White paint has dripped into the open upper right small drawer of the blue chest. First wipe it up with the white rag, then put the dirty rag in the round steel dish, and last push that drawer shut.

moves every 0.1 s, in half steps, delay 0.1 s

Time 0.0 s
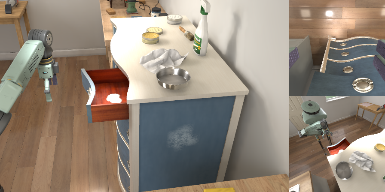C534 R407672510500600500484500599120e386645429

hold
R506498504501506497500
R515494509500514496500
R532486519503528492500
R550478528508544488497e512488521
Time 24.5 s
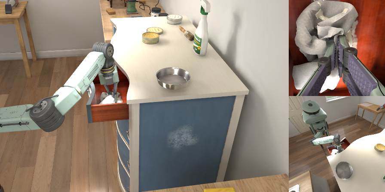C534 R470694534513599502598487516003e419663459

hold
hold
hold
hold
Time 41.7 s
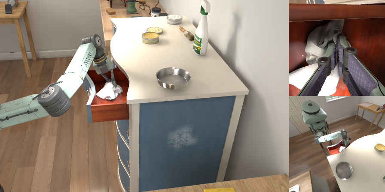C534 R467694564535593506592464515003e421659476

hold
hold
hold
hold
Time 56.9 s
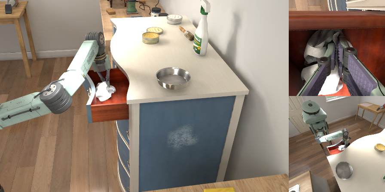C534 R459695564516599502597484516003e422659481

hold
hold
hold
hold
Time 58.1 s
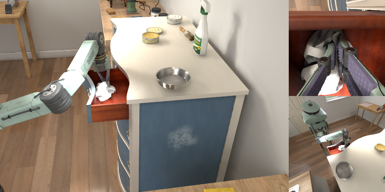C534 R459695564516599502597484516003e422659481

hold
hold
hold
hold
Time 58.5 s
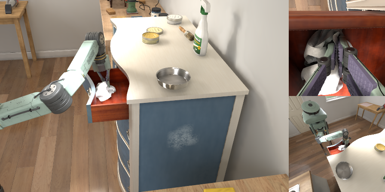C534 R459695564516599502597484516003e422659481

hold
hold
hold
hold
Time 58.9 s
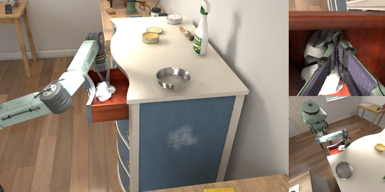C534 R459695564516599502597484516003e422659481

hold
hold
hold
hold
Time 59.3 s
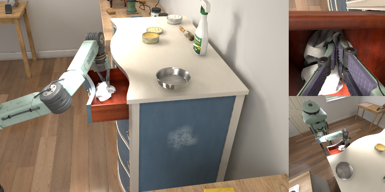C534 R459695564516599502597484516003e422659481

hold
hold
hold
hold
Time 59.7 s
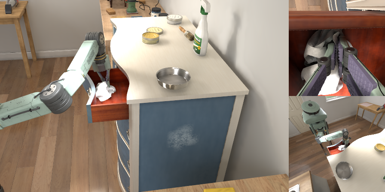C534 R459695564516599502597484516003e422659481

hold
hold
hold
R499488503502500499500
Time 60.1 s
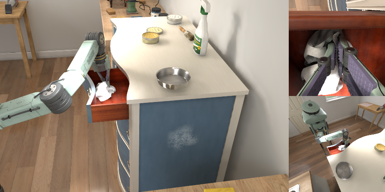C534 R459695564516599502597484516003e422659481

R499470503503500497500
R496440502504500494500
R493416499506500493500
R492400497506500493500
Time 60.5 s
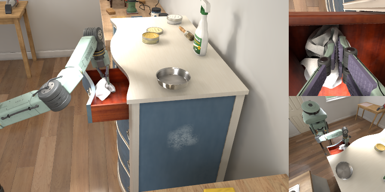C534 R458684565519598505597480516003e420654481

R494398496507502490500
R495396498510504487500
R498396495511508486500
R500392489515514485500e476462495
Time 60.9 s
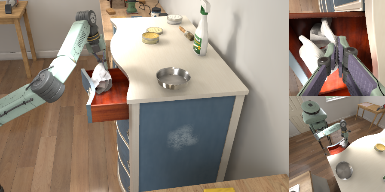C534 R457662564527596510595472511003e414644481

R501394488519518483500e485478496
R503394488522520481500e486480493
R505396487524522481500e486482493
R506396484526522480500e489484496
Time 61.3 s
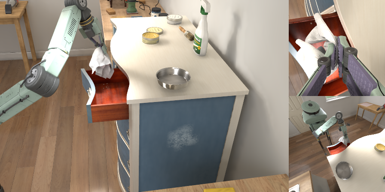C534 R458643561539590518592461496003e412641480

R508400483527522482500e495492502
R518408481528522485500e497496503
R526418480529524487500e497496503
R540434476527526488500e498498496
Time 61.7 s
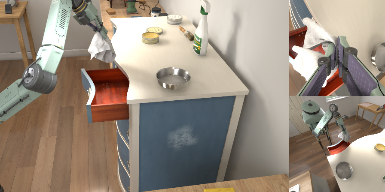C534 R461621557554579529584454470003e410638481

R551448473527526488500e499500492
R564464467526528491500e501504487
R574478465525528493500e503508488
R582488462524528496500e508510488
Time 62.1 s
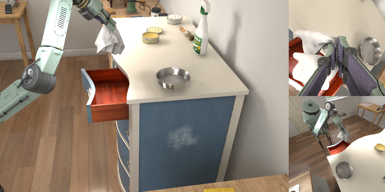C534 R473612551564570531573457446003e410638479

R589496459524530496500
R591496458524530494500e516522497
R591498458524530494500e520528506
R591500460525530493500e517524508
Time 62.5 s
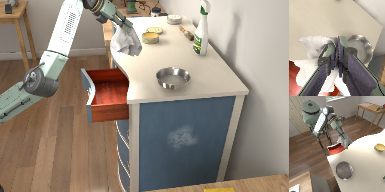C534 R489611543572564529560465428003e411641478

R591500460525530493500e511516506
R592498457525528493500e509510509
R591496460525528491500
R593498459526528491500
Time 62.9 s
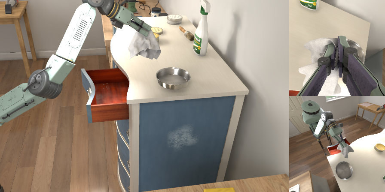C534 R511611533580555523540479411003e414644481

R593496459526528491500
R591496458526526491500
R584496463526524491500
R566496471520518491500
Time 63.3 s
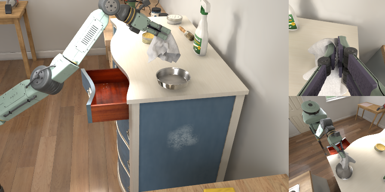C534 R527611525586548518524493403003e414643487

R543496483512512493500e470470576
R520496491e474474560
hold
hold
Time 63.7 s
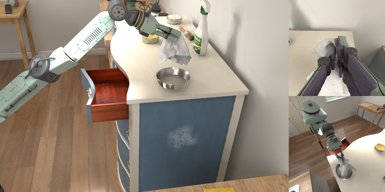C534 R535611522589544515517500401003e409638500

hold
R500500504
hold
hold
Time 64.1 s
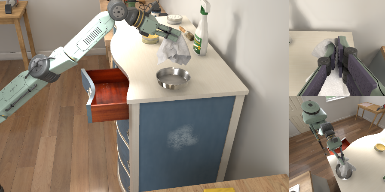C534 R535611522589544515517499401003e409639500

hold
hold
hold
hold
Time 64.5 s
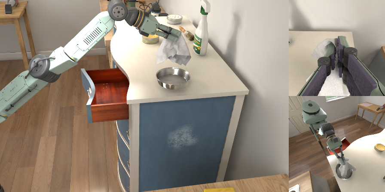C534 R535611522589544515517499401003e409639501

hold
hold
hold
hold
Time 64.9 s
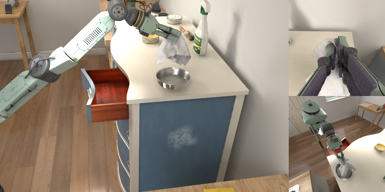C534 R535611522589544515517499401003e409639501

hold
hold
hold
hold
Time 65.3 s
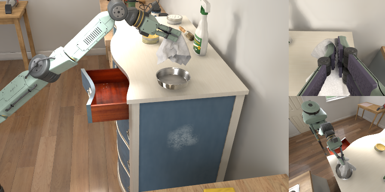C534 R535611522589544515517499401003e409639501

hold
hold
hold
hold
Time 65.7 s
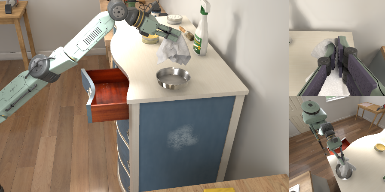C534 R535611522589544515517499401003e409639501

hold
hold
hold
hold
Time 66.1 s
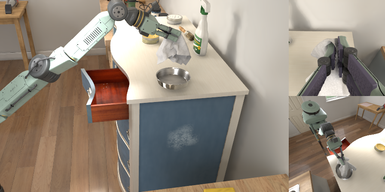C534 R535611522589544515517499401003e409639501

hold
hold
hold
hold
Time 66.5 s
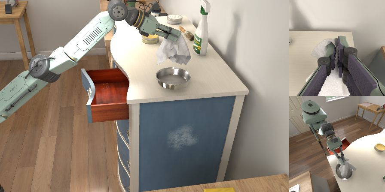C534 R535611522589544515517499401003e409639501

hold
hold
hold
hold
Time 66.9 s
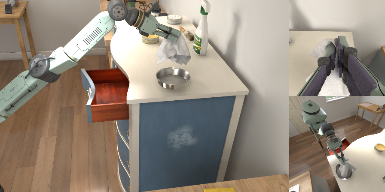C534 R535611522589544515517499401003e409639501

hold
hold
R504508498e517516479
R510520498501502502500e530534458
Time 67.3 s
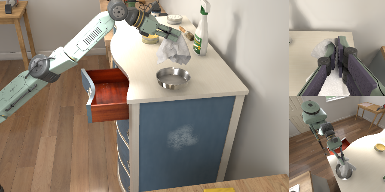C534 R535611522589544515517499401003e410640499

R516538493e540550443
R518548492e537554444
R517556490500502500500
R513558490501502502500
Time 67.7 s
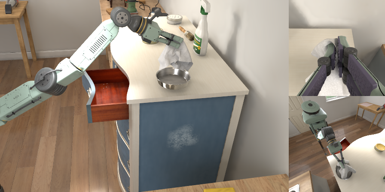C534 R538620521589544514515500401003e418650488

R503558488500502504500
R494556485499500507500
R486554484498500510500
R484554488499500512500
